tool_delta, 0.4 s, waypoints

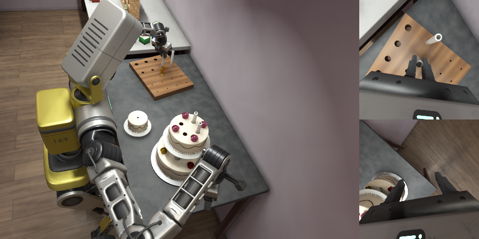R 213 793 385, 14 99 -3, -26 1 -97, 80. L 35 939 1337, 19 94 28, 82 0 -57, 14. Base. Camera 1062, 11 74 66, 99 -14 0

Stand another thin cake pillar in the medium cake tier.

R500500500 L518508427500500500494 B500500500
